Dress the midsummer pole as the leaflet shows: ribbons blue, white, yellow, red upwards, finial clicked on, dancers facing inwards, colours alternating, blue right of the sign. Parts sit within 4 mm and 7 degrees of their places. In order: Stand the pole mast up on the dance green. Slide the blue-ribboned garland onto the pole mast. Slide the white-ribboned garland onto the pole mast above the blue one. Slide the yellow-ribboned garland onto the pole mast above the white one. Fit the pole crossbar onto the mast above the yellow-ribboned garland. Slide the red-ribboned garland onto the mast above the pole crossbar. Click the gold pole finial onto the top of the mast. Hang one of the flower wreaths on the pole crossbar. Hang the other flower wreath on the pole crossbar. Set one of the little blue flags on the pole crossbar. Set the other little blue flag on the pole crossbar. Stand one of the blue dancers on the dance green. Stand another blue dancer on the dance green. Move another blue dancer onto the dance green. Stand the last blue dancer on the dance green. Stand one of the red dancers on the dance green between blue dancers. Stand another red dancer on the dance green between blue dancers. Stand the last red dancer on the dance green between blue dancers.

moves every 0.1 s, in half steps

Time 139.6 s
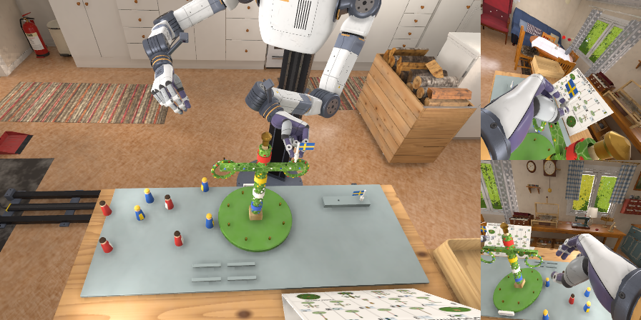C546 R462623423554574461481466408036t515521625i524572625m507572626r490540566l479539559e430611544 L543634388501538407400501499002t515467625i516444626m507456567r490458560l479460554e584647470

L463514511491484513500e471480482
L482522505496494506500e495490484
L496518502e505496488
hold
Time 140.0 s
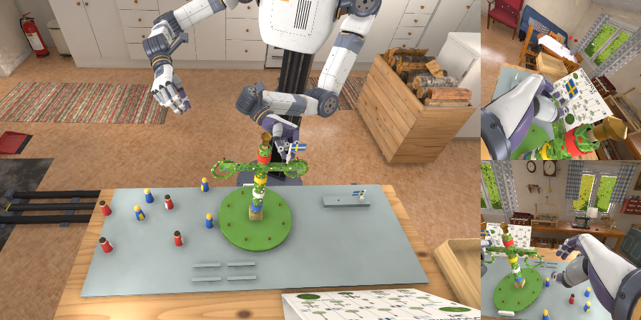C546 R462623423554574461481466408036t515521625i524572625m507572626r490540566l479539559e430611544 L540637389505534406400497494002t515467625i516444626m507456567r490458560l479460554e581645467

L500500500
hold
hold
L500504500502500500500
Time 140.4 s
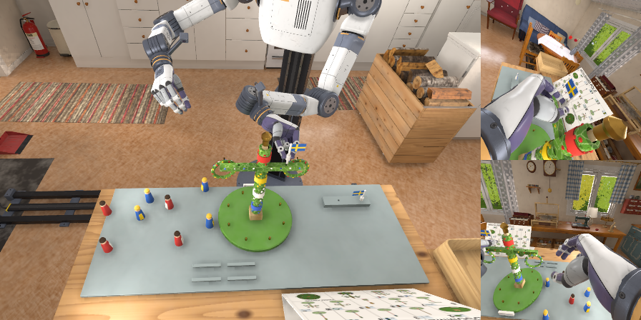C546 R462623423554574461481466408036t515521625i524572625m507572626r490540566l479539559e430611544 L539637389504534406400497494002t515467625i516444626m507456567r490458560l479460554e581645467

L500510502504500502500e502500496
L500512502504502502500e507500492
L500510500e507498490
L500510500502500500500e507498492
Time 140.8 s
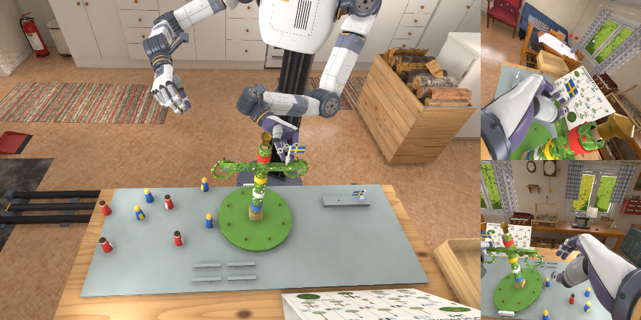C546 R462623423554574461481466408036t515521625i524572625m507572626r490540566l479539559e430611544 L539639389503536407400496495002t515467625i516444626m507456567r490458560l479460554e582645466

L500512500e504498494
L500512500
L500512500
L500512502
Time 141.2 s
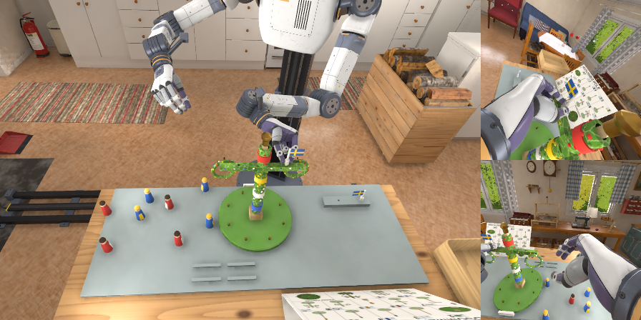C546 R462623423554574461481466408036t515521625i524572625m507572626r490540566l479539559e430611544 L539642389503537407400496495002t515467625i516444626m507456567r490458560l479460554e583644466

L500512500
L498510500
hold
hold
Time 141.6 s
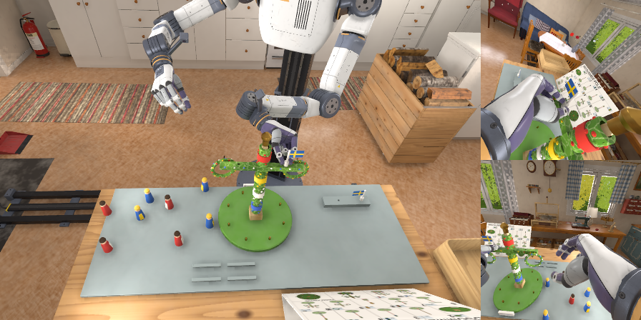C546 R462623423554574461481466408036t515521625i524572625m507572626r490540566l479539559e430611544 L539643389504537407400496495002t515467625i516444626m507456567r490458560l479460554e583645466

hold
L500500500500500498500t501494498i501504499
Lt500498500i500502500
Lt500501500i500499500
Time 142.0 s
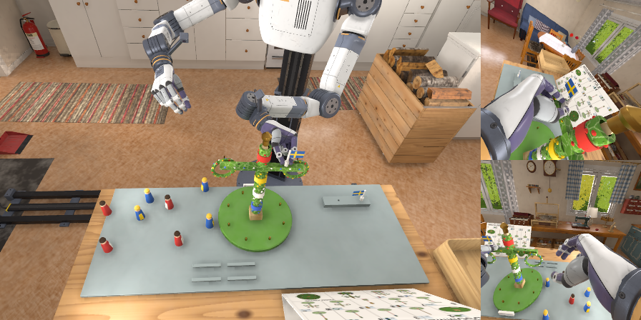C546 R462623423554574461481466408036t515521625i524572625m507572626r490540566l479539559e430611544 L539643389504537407400497495003t515467625i516443627m507456567r490458560l479460554e583645466

Lt500504500i500498499
Lt500505500i500496499
L500498504t500509499i499488499m500500502r500500502l500500502
L500492522t500507500i499491500m500501503r500500503
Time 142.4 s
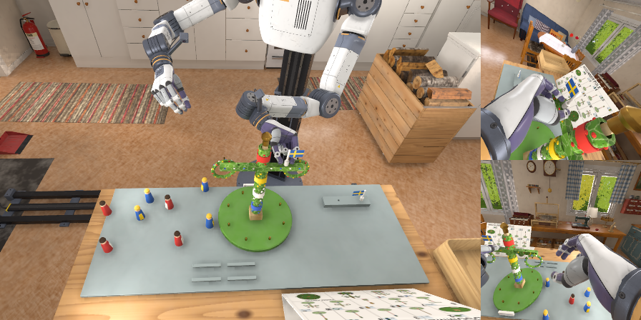C546 R462623423554574461481466408036t515521625i524572625m507572626r490540566l479539559e430611544 L539643390504537407400497495013t515474625i516436625m507456568r490459561l479460555e583645466

L501484540500502500500t500502500m500501504
L505480538504512498500t500498500m500501503r500500502l500500502e516518527
L514476527512524495500i500501500m500500502r500500502e527526536
L529470514521542489500i500501500m500500502l500500502e551532542
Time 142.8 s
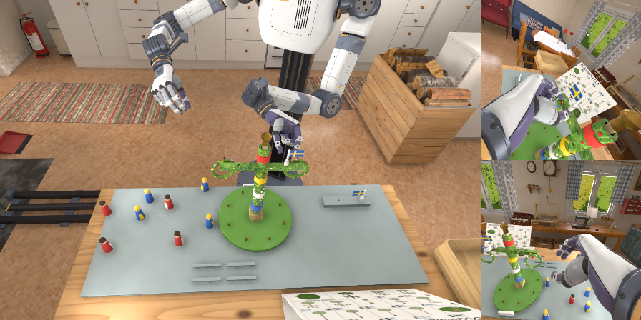C546 R462623423554574461481466408036t515521625i524572625m507572626r490540566l479539559e430611544 L541639397493543410400499507014t515474625i515433626m507458572r490459564l478460557e586649472

L542464507527558486500t500505500i500495500r500500502
L548458503533570484500m500499502
L548458499535576482500r500501501l500501501e602498475
L546460497533576482500r500501501e597486461
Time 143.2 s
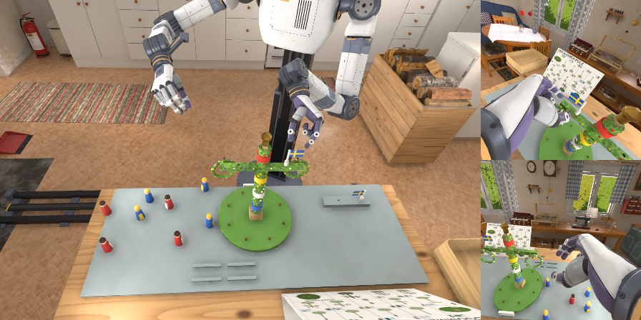C546 R462622423554574461481466408036t515521625i524572625m507572626r490540566l479539559e430611544 L549631399459565436417502556021t515479625i515428626m507457574r490459565l478461559e605652472

L544464497533576480500e590474454
L544472497533578480500e584466454
L546484497533578480500e583462458
L550504496532580480500
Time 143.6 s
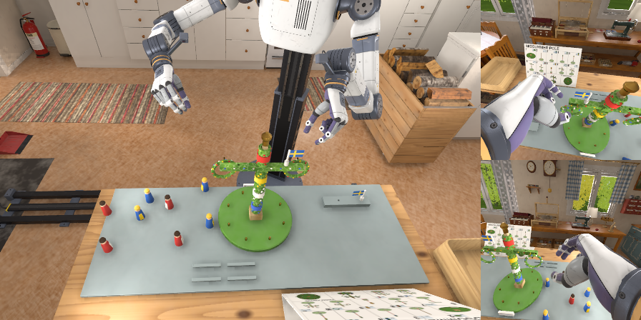C546 R462623423554574461481466408036t515521625i524572625m507572626r490540566l479539559e430611545 L558627400446582482460493591022t515479625i515428626m507457574r490460566l478461559e623645463

L555524492528580480500
L561556492521578481500
L567582493515576481500
L577596493503576482500
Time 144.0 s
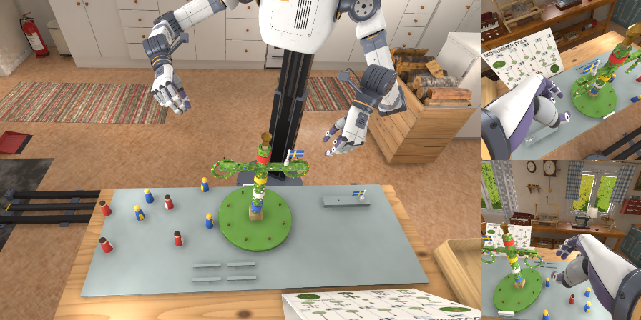C546 R462623423554574461481466408036t515521625i524572625m507572626r490540566l479539559e430611545 L572640400461590521513483598022t515479625i515428626m507457574r490460566l478461559e642638463

L585594496491580485500e581476542
L588572502479578490500e573478547
L584546506470570496500
L566526505472554498500
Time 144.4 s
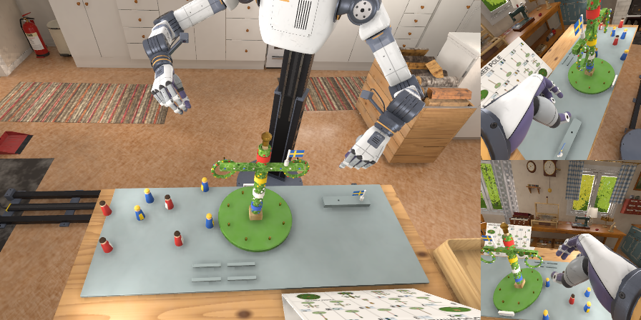C546 R462623423554574461481466408036t515521625i524572625m507572626r490540566l479539559e430611544 L591653400479595522561495579022t515479625i515428626m507457574r490460566l478461559e658633472

L546516503480540499500
L522508502490520499500
hold
L500502500
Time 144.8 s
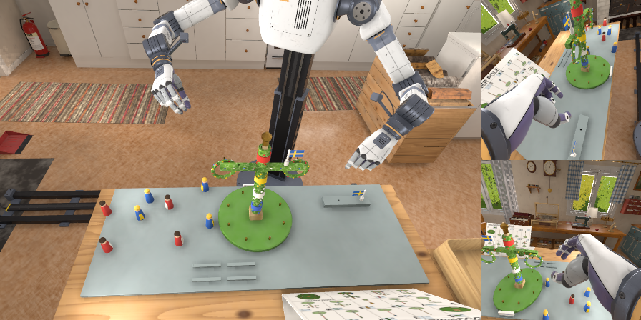C546 R462623423554574461481466408036t515521625i524572625m507572626r490540566l479539559e430611544 L595655400482597518571500571022t515479625i515428626m507457574r490460566l478461559e662631475

hold
hold
hold
hold
L502502502500502500500
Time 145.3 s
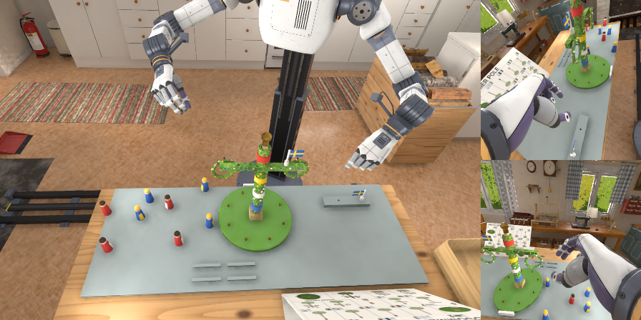C546 R462623423554574461481466408036t515521625i524572625m507572626r490540566l479539559e430611544 L595655400482597518571500571022t515479625i515428626m507457574r490460566l478461559e662631475

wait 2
L500500500
hold
Lt500501500i500498500m499500501
Lt499508501i501490502m499499510
Lt499520501i502482501m498486534
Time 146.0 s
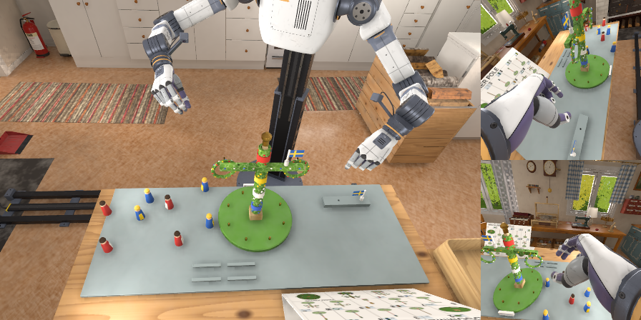C546 R462623423554574461481466408036t515521625i524572625m507572626r490540566l479539559e430611544 L595655401482597518571500570025t515481625i515425626m506457577r490460566l478461559e662631475

Lt500528499i505473499m498463547
Lt500526497i507477497m499442538
Li506484497m502455517
Lm502471503
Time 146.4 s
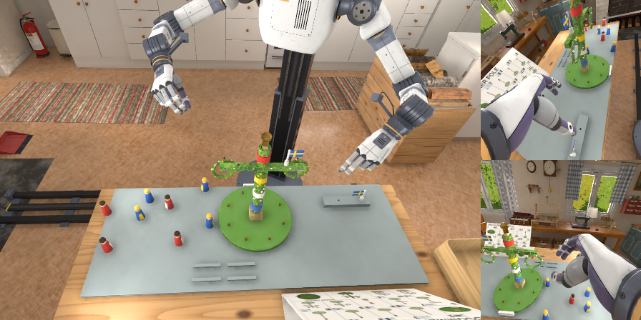C546 R462623423554574461481466408036t515521625i524572625m507572626r490540566l479539559e430611544 L595655401482597518571500570095t515510623i522396625m505405626r490460566l478461559e662631475

Lm502488500
hold
hold
L520508499502492496500t500491502i500506502m500504500
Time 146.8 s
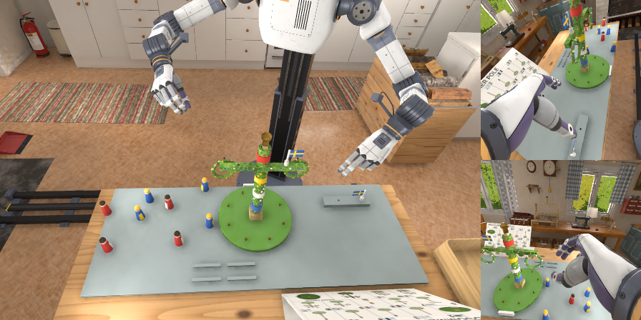C546 R462623423554574461481466408036t515521625i524572625m507572626r490540566l479539559e430611544 L595655401482597518571500570096t515512623i523394624m507394626r490460566l478461559e662631475

L542520499501482492500t500483502i500516502m500512500
L564538501497468484500i500515501
L574554503492458475500t500489500i500510500m500511500
L574572509486456469500t500491499i500508499m500511499
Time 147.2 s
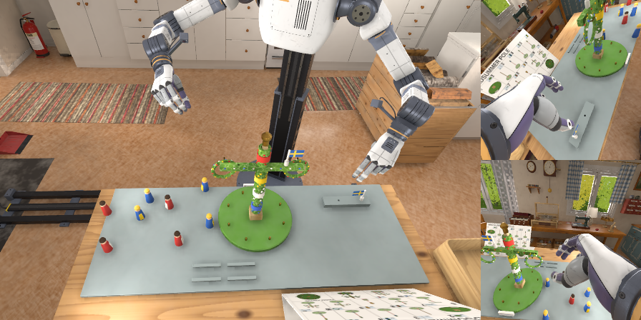C546 R462623423554574461481466408036t515521625i524572625m507572626r490540566l479539559e430611544 L608663400490599514555494584073t515496625i523410626m507406626r490460566l478461559e666631483

L565586517482460469500t500489500i500511500m500511500
L552596526482468473500t500487500i500511500m500512500
L540598529484476477500t500489500i500512500m500512500
L528586524487484483500t500491500i500511500m500512500
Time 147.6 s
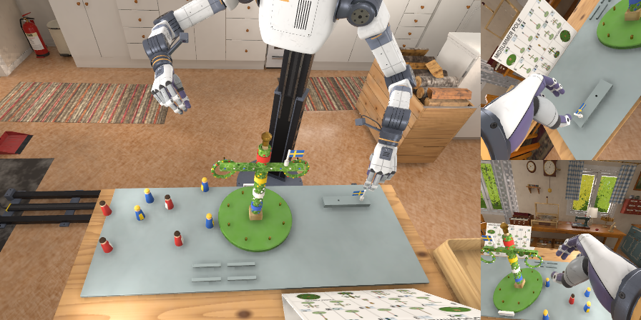C546 R462623423554574461481466408036t515521625i524572625m507572626r490540566l479539559e430611544 L620682405507600501532497595046t515482625i523422626m507421625r490460566l478461559e664637499

L521570516491490489500t500498500i500505500m500507500
L512556507t500498500i500504500m500505500
L506544500t501500500i500501500m500501500l501500500
L504526500t501496499i500504499m500502499r500500499
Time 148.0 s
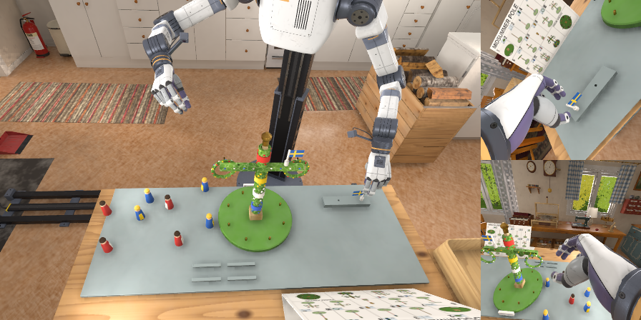C546 R462623423554574461481466408036t515521625i524572625m507572626r490540566l479539559e430611544 L624694406512599498527499596035t515479625i523429626m506429625r490460566l478461559e660640505

Lt500497500i500501500m500502500r500500501
Lt500496499i500503499r500500499
L498500500t500496500i500502500m500503500r500500497l500500498
L498502500t500500501i500499500m500501500r499500500l500500501
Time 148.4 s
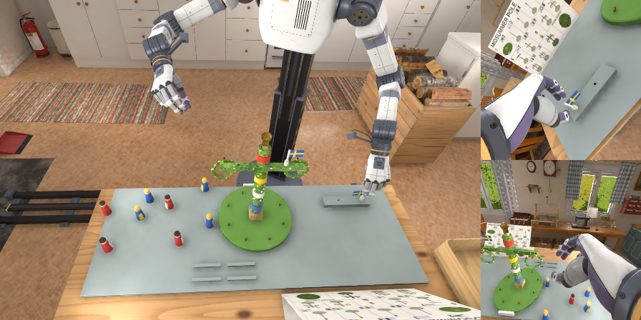C546 R462623423554574461481466408036t515521625i524572625m507572626r490540566l479539559e430611544 L624695407512599498527499596028t515475624i523432625m506431625r490460565l479461559e660640505

L500514498t500501500r500500501l500500501
L502528498m500499500r500500502
L502538498498500500500t500501500
L502540498
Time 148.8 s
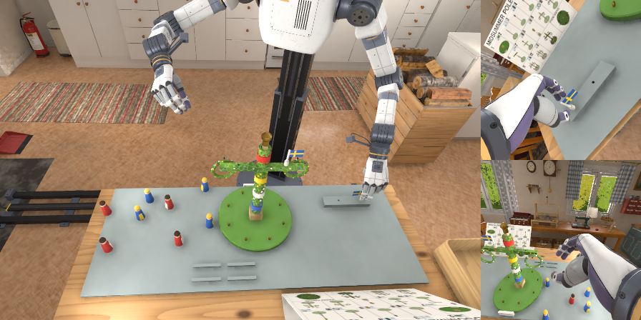C546 R462623423554574461481466408036t515521625i524572625m507572626r490540566l479539559e430611544 L624701406512599497527499596030t515475624i523430625m506431625r490460566l479461560e658641506

L504540500
L504534500
L502528500
L502520498t500494500i500504500m500505500
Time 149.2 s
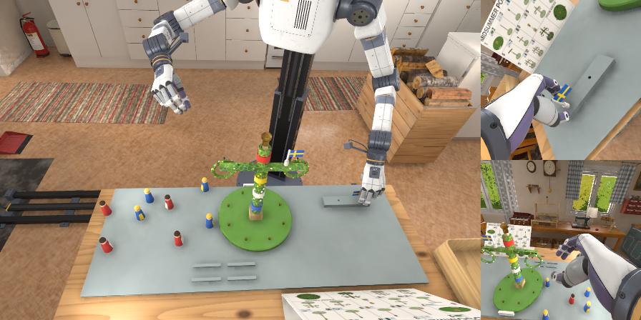C546 R462623423554574461481466408036t515521625i524572625m507572626r490540566l479539559e430611544 L624708406512599497527500596031t515476625i523430625m506431625r490460566l479461560e656643506

L502512500
Lt500494500i500504500m500505500
L500500500t500495500i500505500m500505500
Lt500496500m500505500
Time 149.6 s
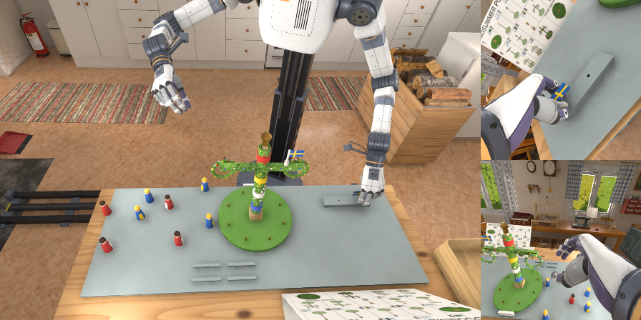C546 R462623423554574461481466408036t515521625i524572625m507572626r490540566l479539559e430611544 L625709406512599497527500596019t515469625i523435625m506437625r490460566l479461560e656643506

Lt500495500i500505500m500505500
Lt500495500i500505500m500505500
Lt500495500i500505500m500505500
Lt500499500i500505500m500505500
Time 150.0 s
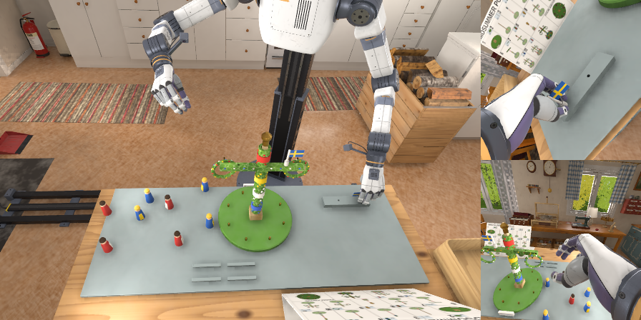C546 R462623423554574461481466408036t515521625i524572625m507572626r490540566l479539559e430611544 L625709406512599497527500596008t515465625i523441625m507442626r490460566l479461560e656643505

Li500505500m500500499
Li500505500m500499499
Lt500493498i500501499m500503499
Lt501489497i499501499m499506499r500500498l500500498
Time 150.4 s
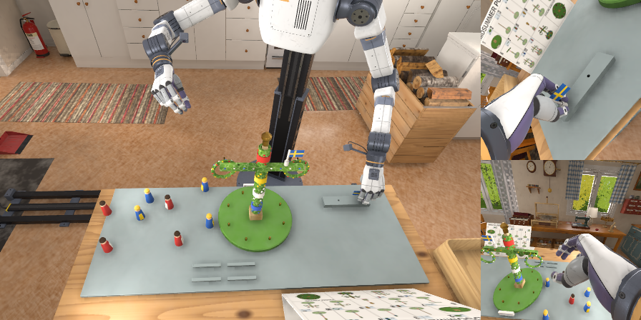C546 R462623423554574461481466408036t515521625i524572625m507572626r490540566l479539559e430611544 L625709406512599497527500596007t515465625i524445626m507442625r490460566l479461560e656643505

L500496500t501491498m500505499r500500497
L500474500t500492498l501500497
L498450500i500503499r500500497
L494438498r500500497l501499498
